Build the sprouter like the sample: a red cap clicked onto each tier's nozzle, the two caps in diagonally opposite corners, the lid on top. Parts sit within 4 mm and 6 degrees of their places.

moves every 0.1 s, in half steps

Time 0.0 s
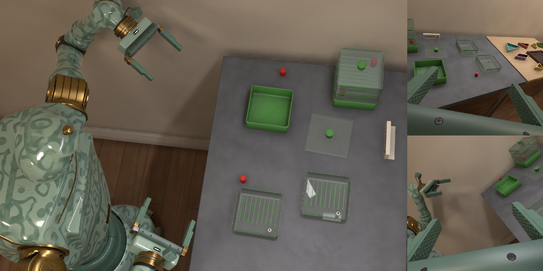C565 R449866371530525592583541462110e415916291 L445875478571535439436495423110e365914521

hold
B502497497
B508491491
B515483482
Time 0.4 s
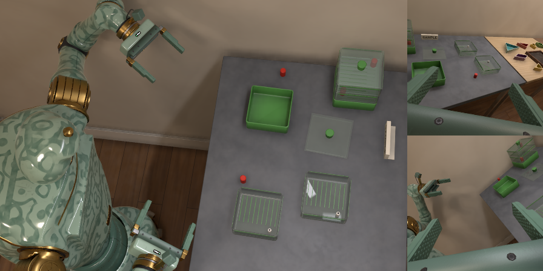C565 R450866367531525592583540461110e415916289 L448875475570534438435495424110e367914519

B521476474
B524471470
B524470470
R498498500 L498498500 B521473473
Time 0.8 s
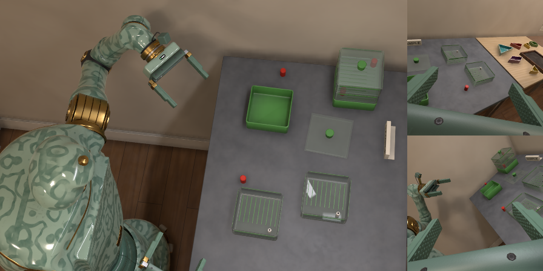C565 R456866345539525589579541454110e415916272 L463875453564535432429495430110e385914506

B517480479
B510488488
hold
hold
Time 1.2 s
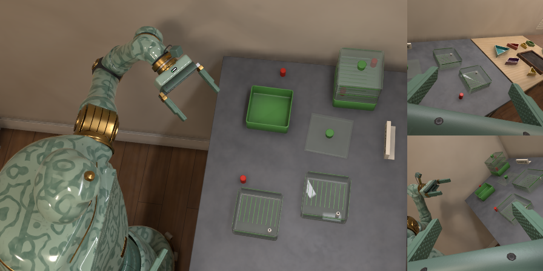C565 R458866338542525587577541451110e414916264 L468875445562535430427495432110e394914498

hold
hold
hold
hold
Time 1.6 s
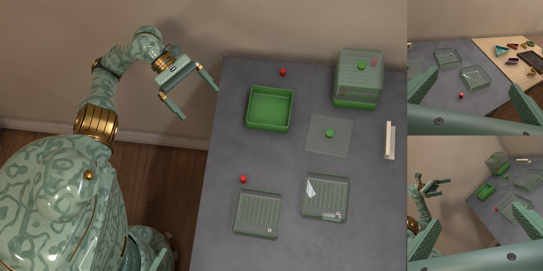C565 R458866338542525587577541451110e414916264 L468875446562535430427495432110e394914499

hold
hold
hold
L510510510500494502500
L525522523501488504487
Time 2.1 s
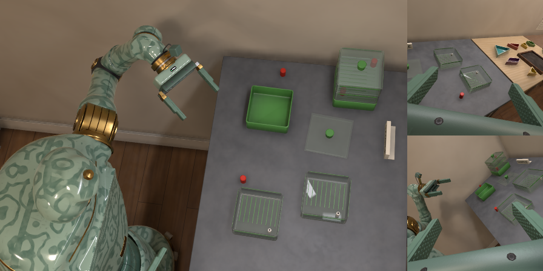C565 R458866338542525587577541451110e414916264 L469876446563535431428495431110e393914499

L543538540504478507500
L556550552504472511475
L564560562505466513500
L567564568505464513489
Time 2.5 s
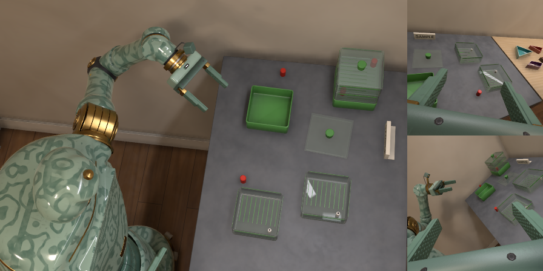C565 R458866338542525587577541451110e414916264 L480886457572542444442492419083e390914499

L569566567507464513500
L570568569507462513489
L570566569507462513500
L568566570505462513488
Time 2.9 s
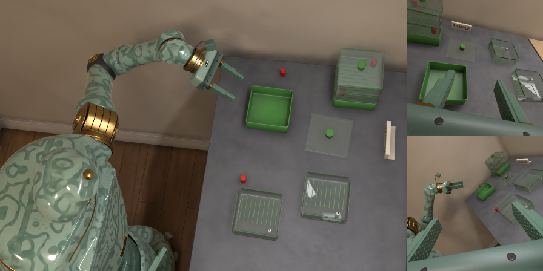C565 R458866338542525587577541451110e414916264 L494901471579551466465491407061e391912500

L568566571505462515500
L568566570507462515489
L568564571507462513500
L566564570507462513495
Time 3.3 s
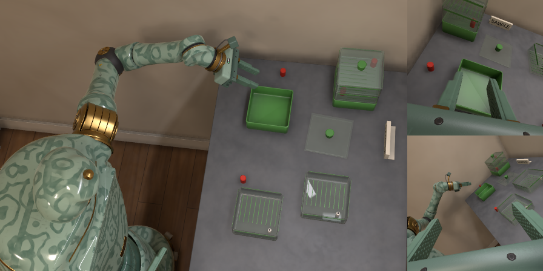C565 R458866338542525587577541451110e414916264 L508915485579560489492492401038e399908503

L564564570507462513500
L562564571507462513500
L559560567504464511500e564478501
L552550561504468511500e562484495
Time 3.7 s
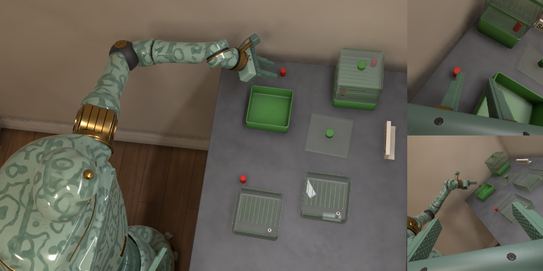C565 R458866338542525587577541451110e414916264 L521929499573568511518497402034e411902504

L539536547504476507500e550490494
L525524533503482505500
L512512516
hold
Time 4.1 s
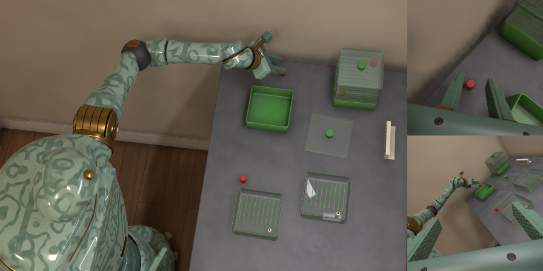C565 R458866338542525587577541451110e414916264 L527935506567571521531499405034e419901503

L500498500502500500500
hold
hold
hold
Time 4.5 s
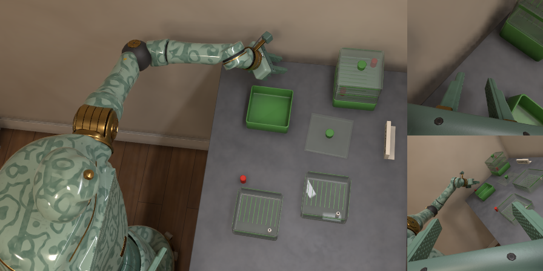C565 R458866338542525587577541451110e414916264 L527935506567571522531500405034e419901503

hold
L484498503500498500500
L468500505
L449500509498496500500
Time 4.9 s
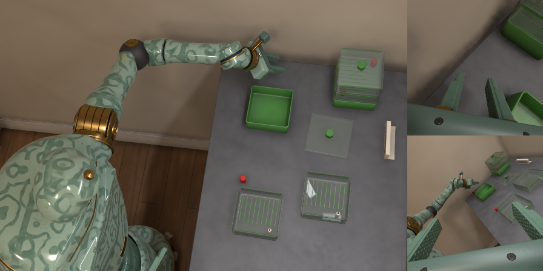C565 R458866338542525587577541451110e414916264 L524935507567571523532500405034e416901503

L437500511498494500500
L432500514500494500500
L433502514500494500500
L445502512500494500500
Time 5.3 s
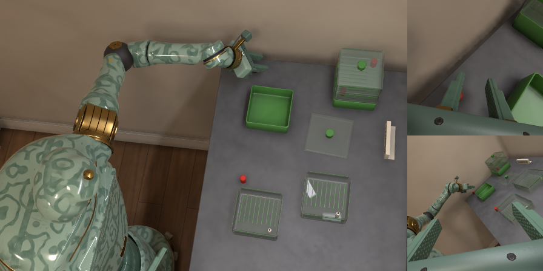C565 R458866338542525587577541451110e414916264 L511935510566571525535500407034e403905504

L463500510
L481500506
hold
hold
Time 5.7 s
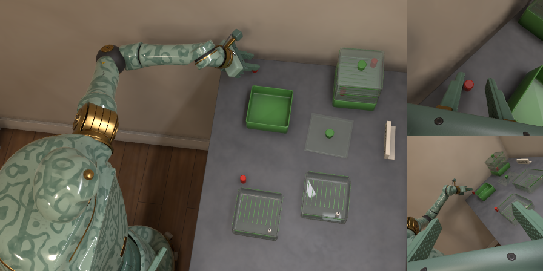C565 R458866338542525587577541451110e414916264 L506935511566571526537500407034e399907503

hold
L500510502
L499524504
L499538506500498500500
L501542506
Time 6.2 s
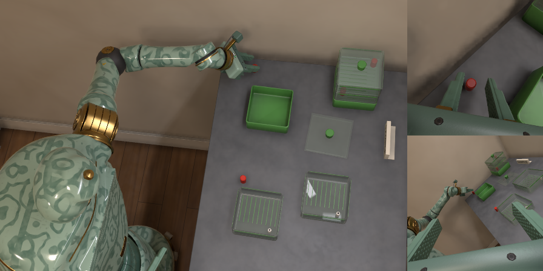C565 R458866338542525587577541451110e414916264 L506940512566571526537500407034e398908502

L501538504
L500528502
L500514500
hold
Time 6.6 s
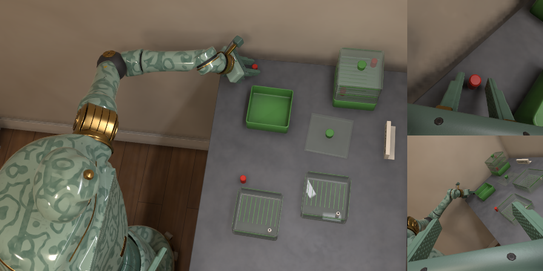C565 R458866338542525587577541451110e414916264 L506946512565571527538500407034e398911501

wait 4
L500498500
hold
hold
L498498500
hold
L500498500500500500466
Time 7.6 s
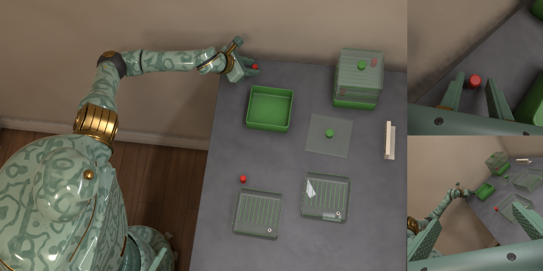C565 R458866338542525587577541451110e414916264 L506946512566571527538500407034e398911501

hold
hold
L498500500
L498496500
L500482498
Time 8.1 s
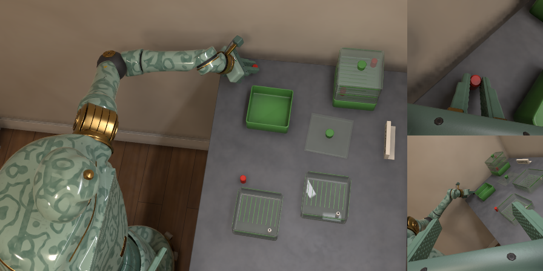C565 R458866338542525587577541451110e414916264 L506946512565571527538500407016e398911501

L502466491500502500500
L510452471500510500500
L522442448500518500500
L533444426500524500500
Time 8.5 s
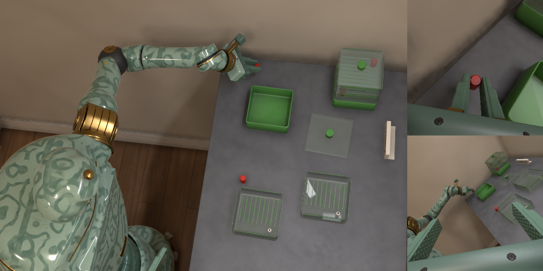C565 R458866338542525587577541451110e414916264 L508936507567571522532500405016e401906503

L538452410500528500500
L541460402500530500500
L542468399500532500500
L544472397500534500500
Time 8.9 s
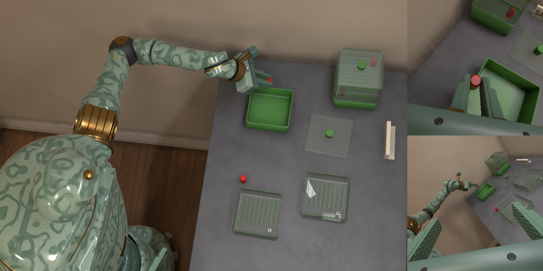C565 R458866338542525587577541451110e414916264 L517928487570571508511501401016e411898506

L542476399498534500500
L542476399498532500500e563476489
L542480399498532500500
L544482397498534498500
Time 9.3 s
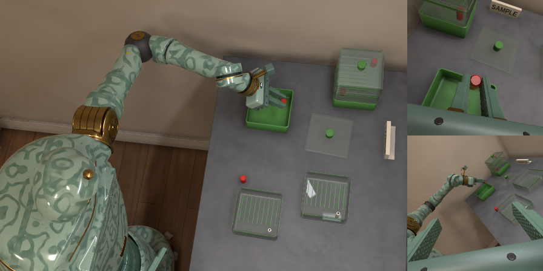C565 R458866338542525587577541451110e414916264 L526923466570571492488500401016e425893503

L545486394500534498500
L545486392500534498500
L543486393500534498500
L543490393500534500500
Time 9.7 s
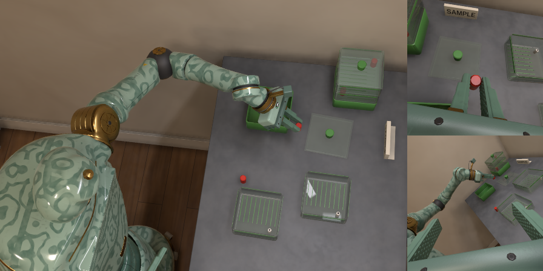C565 R458866338542525587577541451110e414916264 L536921443566571475464500407016e439901493

L541492395500534500500
L542494397500532498500
L542498397498532498500
L542500397498532500500
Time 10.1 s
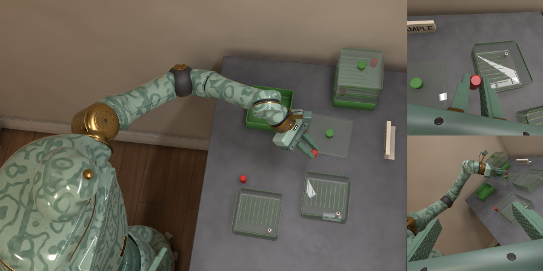C565 R458866338542525587577541451110e414916264 L545920421558571459442500418016e454903478

L542504397500532500500
L542510397500532498500
L540516400500532498500
L534524411500528498500
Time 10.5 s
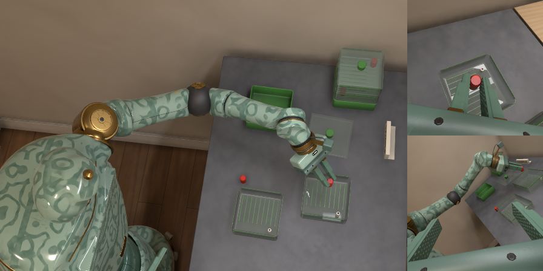C565 R458866338542525587577541451110e414916264 L552922402548571448427500432016e465900461

L529532424500524500500
L520536451500516500500
L511532475
L505520493500502498500
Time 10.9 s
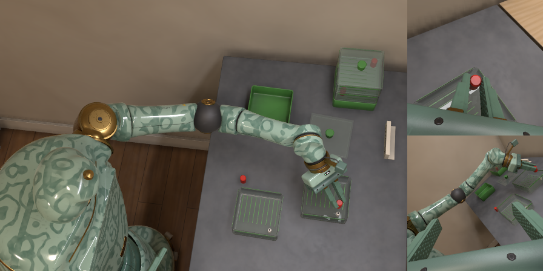C565 R458866338542525587577541451110e414916264 L558929388539571441417500445016e470899448

hold
hold
L498500500
L498502500
L501512496
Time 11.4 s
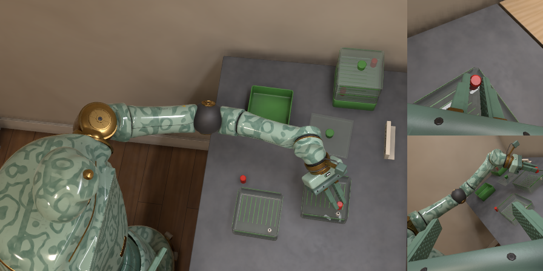C565 R458866338542525587577541451110e414916264 L558930387539571441417500445016e470899447

L502526491498498502500
L502538491
L501544496
L500538500
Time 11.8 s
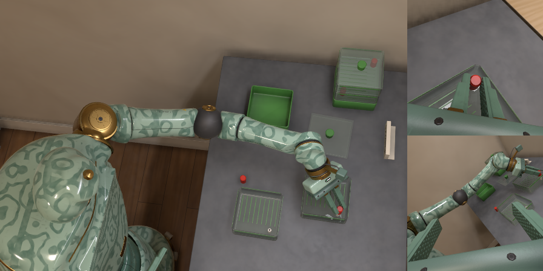C565 R458866338542525587577541451110e414916264 L559937386539571441417499444016e470901444

L498530502
L498516500
hold
hold
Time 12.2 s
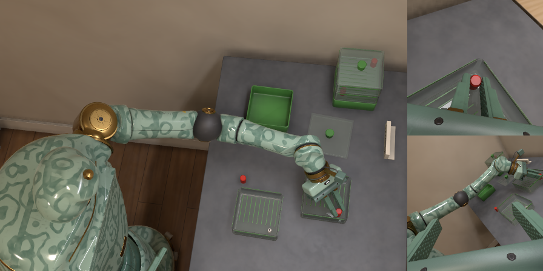C565 R458866338542525587577541451110e414916264 L558942386539571441417499444016e469903444

hold
L500508500
L500518502502500498500
L500522500
L500522500
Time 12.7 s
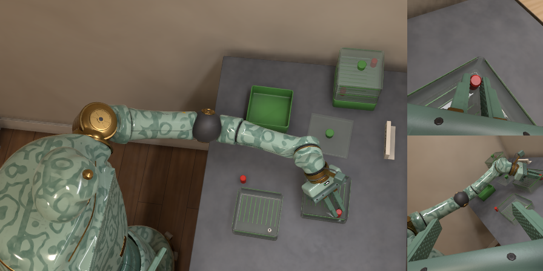C565 R457866338542525587577541451110e414916264 L559943386540570441417500444016e469904443

L500524502
hold
L500524502
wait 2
L500528502
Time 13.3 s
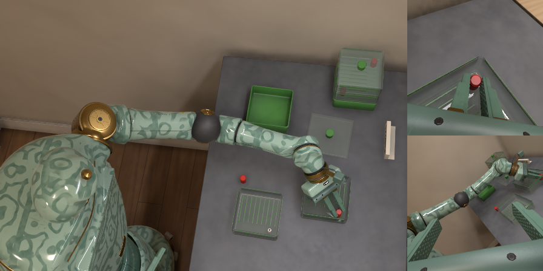C565 R457866338542525587577541451110e414916264 L559943386540569440417500444016e469904443

L500532502
L500534502
hold
hold
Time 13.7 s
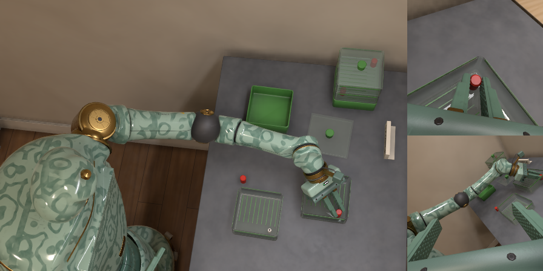C565 R457866338542525587578540451110e414916264 L559943386541569440417501445016e469904443

L500538502
L502540502
hold
hold
hold
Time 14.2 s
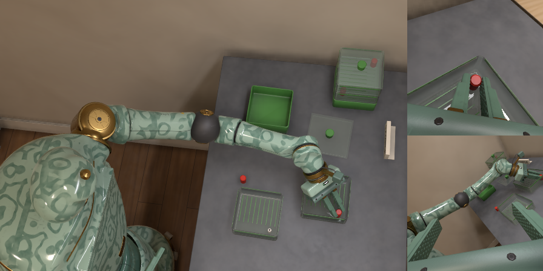C565 R457866338542525587578540451110e414916264 L559944386541568439417500445016e469904443

L500520502504500501500e495512497
L498502500502500500510
L498498500500500500507
L500494498
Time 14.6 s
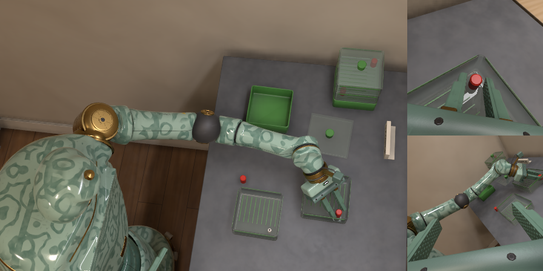C565 R458866338542525587577541451110e414916264 L559944386541568439417500445023e468906444

hold
hold
hold
hold
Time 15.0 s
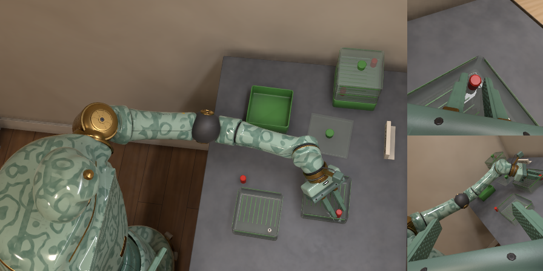C565 R458866338542525587577541451110e414916264 L559943386541568439417501445023e468906444

hold
L496482503
L493462506
L484440513
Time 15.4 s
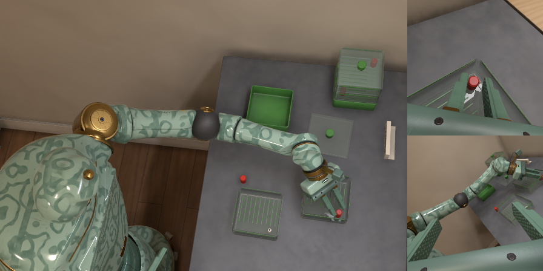C565 R458866338542525587577541451110e414916264 L558938387541568439417501444023e468905446

L471428518500500502503
L443442530
L413466541500502502500
L395486547500502502500e443530596
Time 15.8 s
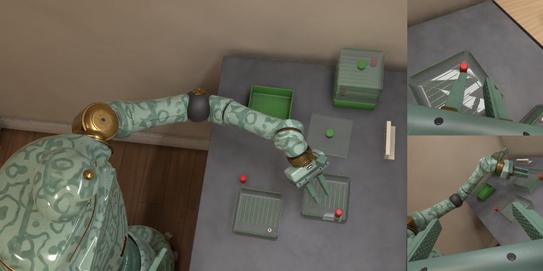C565 R458866338542525587577541452110e414916264 L547928393541569440417501444026e463906461

L393492545500502502504
L393496545500502502500
L393500547
L393502547501502504500
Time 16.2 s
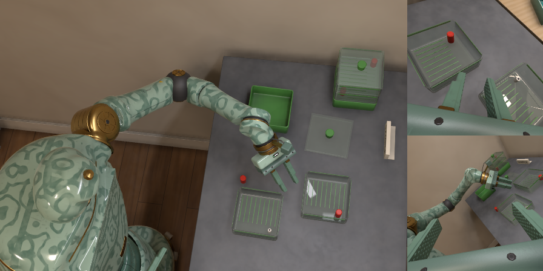C565 R458866338542525587577541452110e414916264 L523927404541569440417501444030e449909479

L393506547503502504503
L393510547e416482575
L395516547500502502500
L405522543
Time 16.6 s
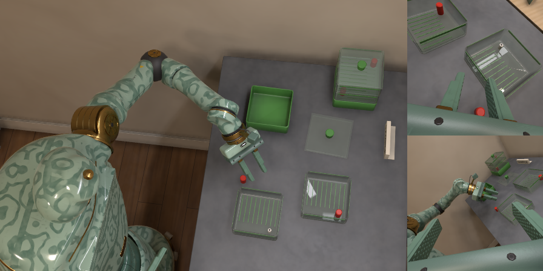C565 R458866338542525587577541452110e414916264 L501929414540570441417501445033e432905495

L418528538500502502500
L442532525
L468530513500502502500
L487520505
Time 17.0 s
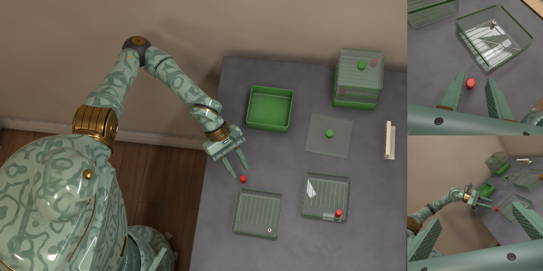C565 R458866338542525587577541451110e414916264 L491935418539571441416500445033e420897504

hold
hold
hold
L502510500
L506522499
